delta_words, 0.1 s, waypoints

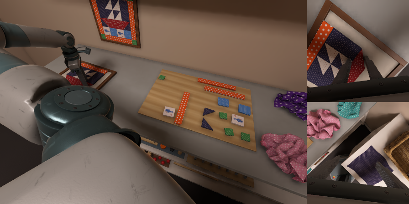R 540 308 -121, 0 100 0, 32 0 -95, 128. L -415 552 621, 0 100 -1, 34 0 -94, 47. Base. Head 52 50. Camera 582, 0 77 64, 100 0 0

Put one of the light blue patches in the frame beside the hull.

R right 0 L right 7 up 18 near 2 tipaway 0 open 1 B500500500 E496499
